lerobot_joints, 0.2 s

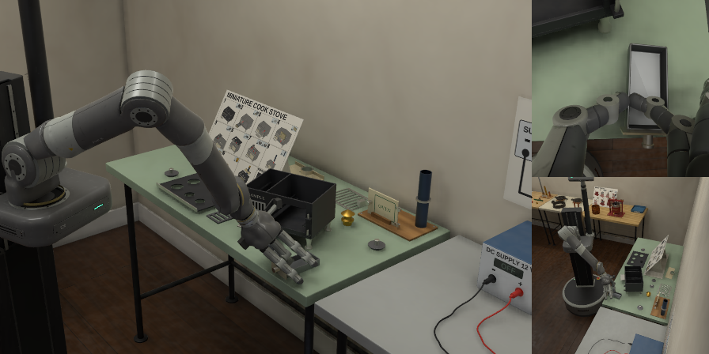R joints -3 55 38 114 42 -16 7, 530 409 25, 29 48 -83, 91 -41 7, 0, tips 0 0 171, 30 112 168, 0 20 174, -30 113 166. Torso joints 787. Base. Camera 1370 -1131 1057, -46 79 -41, 87 50 0
{"j1.pos": -3.1, "j2.pos": 55.3, "j3.pos": 37.6, "j4.pos": 113.7, "j5.pos": 42.3, "j6.pos": -16.3, "j7.pos": 6.7, "grip.pos": 0, "thumb_x.pos": 0.0, "thumb_y.pos": 0.1, "thumb_z.pos": 171.2, "index_x.pos": 30.3, "index_y.pos": 111.8, "index_z.pos": 167.7, "middle_x.pos": 0.0, "middle_y.pos": 19.8, "middle_z.pos": 173.6, "ring_x.pos": -30.3, "ring_y.pos": 113.3, "ring_z.pos": 166.5, "t1.pos": 787.4, "forward.pos": 0.0, "left.pos": 0.0, "turn_left.pos": 0.0}

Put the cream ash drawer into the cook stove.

{"j1.pos": -3.2, "j2.pos": 54.7, "j3.pos": 37.5, "j4.pos": 113.9, "j5.pos": 42.5, "j6.pos": -15.9, "j7.pos": 6.7, "grip.pos": 0, "thumb_x.pos": 0.0, "thumb_y.pos": 18.6, "thumb_z.pos": 161.2, "index_x.pos": 30.3, "index_y.pos": 109.3, "index_z.pos": 169.0, "middle_x.pos": 0.0, "middle_y.pos": -10.2, "middle_z.pos": 160.6, "ring_x.pos": -30.3, "ring_y.pos": 107.4, "ring_z.pos": 170.3, "t1.pos": 787.5, "forward.pos": 0.0, "left.pos": 0.0, "turn_left.pos": 0.0}
